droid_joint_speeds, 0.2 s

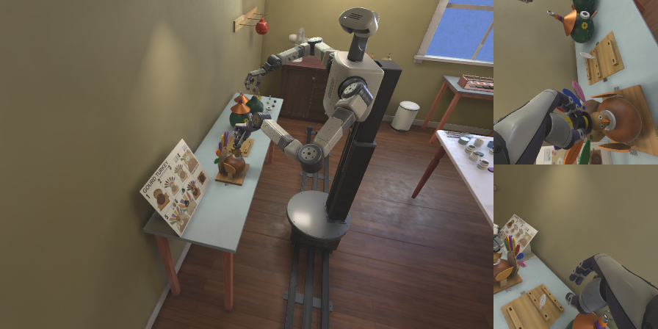R joints 93 81 -105 117 77 -19 30, 540 -270 1047, 22 41 -88, 91 25 34, 22, tips 15 28 124, 24 65 125, 6 66 125, -10 40 66, -21 39 59. L joints 44 43 -57 107 42 -55 -22, 583 143 916, 46 22 -86, -38 93 3, 19, tips 15 -29 124, 24 -64 125, 6 -63 125, -10 -43 56, -22 -42 51. Torso joints 744. Base. Camera 483 1313 1708, 3 -78 -63, -100 -7 4

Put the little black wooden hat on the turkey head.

[0.00, -0.01, 0.00, -0.01, 0.01, 0.00, -0.01, 0.76, 0.000, 0.000, 0.000, 0.000, 0.000, 0.000, 0.000, 0.000, 0.000, 0.000, 0.000, 0.000, 0.000, 0.000, 0.000, -0.05, -0.02, -0.02, -0.06, -0.05, 0.07, -0.02, 0.96, 0.000, 0.000, 0.000, 0.000, 0.000, 0.000, 0.000, 0.000, 0.000, 0.000, 0.000, 0.000, 0.000, 0.000, 0.000, 0.000, 0.000, 0.000, 0.00]
